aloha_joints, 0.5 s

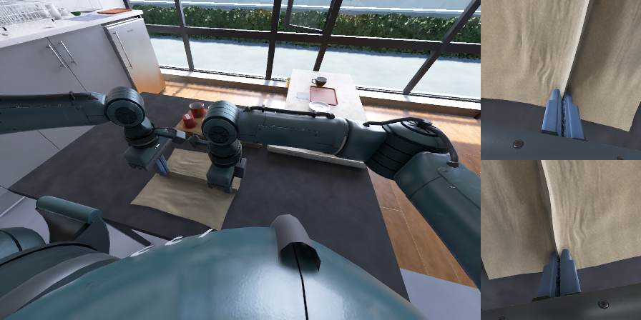R joints 82 -4 -87 96 83 -94 9, 325 110 796, -2 0 -100, 100 0 -2, 2. L joints 117 77 -124 130 89 -80 -39, 333 311 796, 1 0 -100, -100 0 -1, 2. Torso joints 252. Base. Head 14 49. Camera 105 19 1177, 64 16 -75, 25 -97 0
[2.040, 1.348, -2.168, 2.271, 1.552, -1.400, -0.680, 0.02, 1.434, -0.064, -1.523, 1.673, 1.455, -1.636, 0.163, 0.02, 0.252, 0.000, 0.000, 0.000, 0.250, 0.850]

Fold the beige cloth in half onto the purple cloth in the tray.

[2.113, 1.361, -2.085, 2.269, 1.662, -1.516, -0.698, 0.01, 1.496, -0.071, -1.445, 1.668, 1.523, -1.703, 0.164, 0.00, 0.252, 0.000, 0.000, 0.000, 0.253, 0.849]
